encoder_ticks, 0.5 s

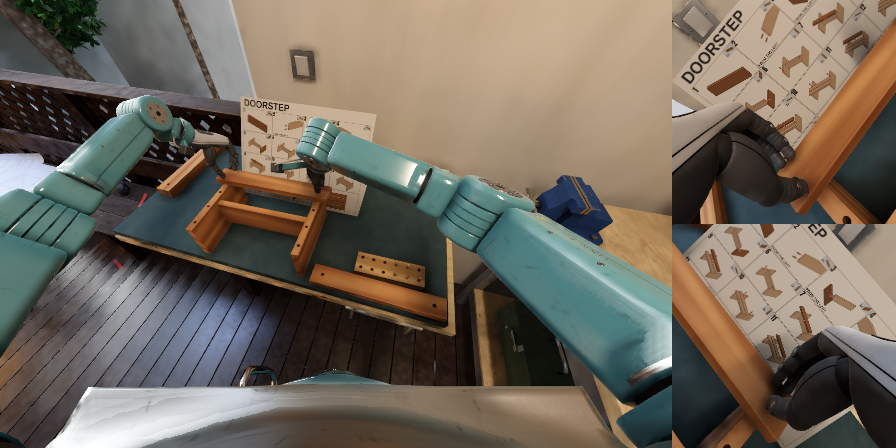R joints 73 0 -73 69 32 -80 65, 577 48 165, 1 2 -100, 100 1 1, 12, tips 15 35 122, 21 61 124, 4 62 124. L joints 70 35 -49 52 73 -63 -24, 648 318 167, -1 0 -100, -87 49 1, 25, tips 16 -26 125, 21 -67 126, 4 -66 125. Torso joints 406. Base. Head 0 52. Camera 114 -1 582, 62 0 -78, 0 -100 0
2883,2044,1212,2831,2408,1142,2790,12,15,35,122,21,61,124,4,62,124,2839,2445,1488,2636,2877,1328,1771,25,16,-26,125,21,-67,126,4,-66,125,406,0,0,2048,2047,2634

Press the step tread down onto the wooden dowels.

2858,2038,1196,2807,2391,1164,2791,19,15,30,124,21,64,125,4,65,125,2836,2437,1489,2615,2880,1338,1755,25,17,-26,125,21,-65,126,4,-66,126,407,0,0,2048,2048,2633
